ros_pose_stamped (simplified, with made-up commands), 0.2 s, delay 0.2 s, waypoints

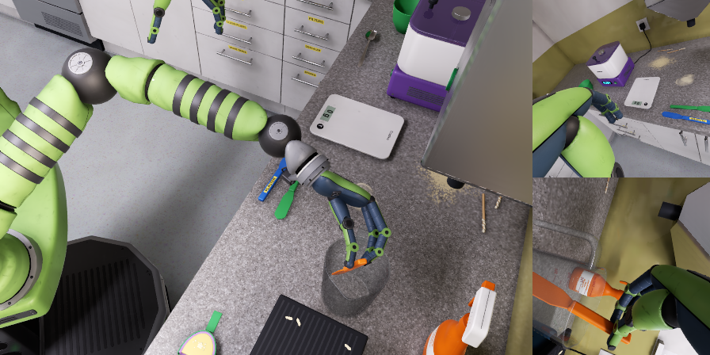R 723 -446 197, -18 -93 -33, 98 -18 -5, 13, tips 15 27 146, 23 55 143, 6 55 144. L 553 69 334, 0 0 -100, -100 0 0, 118, tips 15 27 141, 23 -110 144, 6 -110 144. Camera 468 -714 870, 19 57 -80, 95 -31 1
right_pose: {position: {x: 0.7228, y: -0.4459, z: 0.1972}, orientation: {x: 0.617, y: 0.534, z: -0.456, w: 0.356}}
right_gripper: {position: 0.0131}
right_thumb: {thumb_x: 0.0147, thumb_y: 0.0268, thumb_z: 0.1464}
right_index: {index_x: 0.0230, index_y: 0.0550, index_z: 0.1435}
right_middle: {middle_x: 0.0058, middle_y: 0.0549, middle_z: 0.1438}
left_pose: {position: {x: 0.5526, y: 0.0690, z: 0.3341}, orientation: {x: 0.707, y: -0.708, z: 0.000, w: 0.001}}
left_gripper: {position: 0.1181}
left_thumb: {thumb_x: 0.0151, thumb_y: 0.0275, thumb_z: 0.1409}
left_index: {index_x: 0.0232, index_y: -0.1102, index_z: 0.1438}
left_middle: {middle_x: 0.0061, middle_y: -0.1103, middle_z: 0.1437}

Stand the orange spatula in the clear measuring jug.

right_pose: {position: {x: 0.7229, y: -0.4460, z: 0.1664}, orientation: {x: 0.617, y: 0.534, z: -0.455, w: 0.355}}
right_gripper: {position: 0.0009}
right_thumb: {thumb_x: 0.0151, thumb_y: 0.0391, thumb_z: 0.1464}
right_index: {index_x: 0.0218, index_y: 0.0484, index_z: 0.1411}
right_middle: {middle_x: 0.0063, middle_y: 0.0496, middle_z: 0.1414}
left_pose: {position: {x: 0.5524, y: 0.0694, z: 0.3341}, orientation: {x: 0.707, y: -0.708, z: 0.000, w: 0.000}}
